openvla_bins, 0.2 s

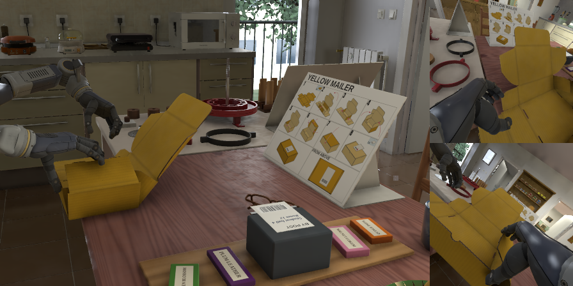R -310 66 1024, 34 77 54, 69 -59 41, 96, tips 15 -9 124, 21 103 125, 3 103 125, -13 97 121, -28 97 106. L -336 -37 1348, 8 88 -47, -94 -8 -32, 49, tips 15 -16 124, 20 -78 125, 4 -81 125, -12 -79 122, -28 -80 109. Base. Camera 1219, 1 -96 -30

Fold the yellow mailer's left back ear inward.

128 128 128 128 128 128 252 128 128 128 128 128 128 128 128 128 128 128 128 128 128 128 148 128 129 119 104 130 114 128 128 128 128 128 128 128 130 128 128 128 128 128 128 128 128 128 128
